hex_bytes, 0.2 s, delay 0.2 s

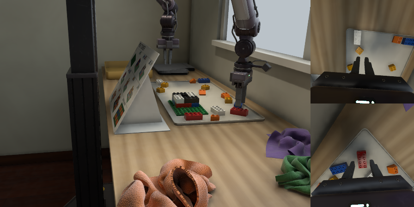R 334 337 1142, 0 100 0, -52 0 -85, 46. L 65 258 1601, 0 100 0, 98 0 18, 13. Base. Camera 394, 0 29 96, 100 -1 0

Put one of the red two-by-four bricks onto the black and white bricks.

80B80885C80080080095A800800800800800800E09800800800
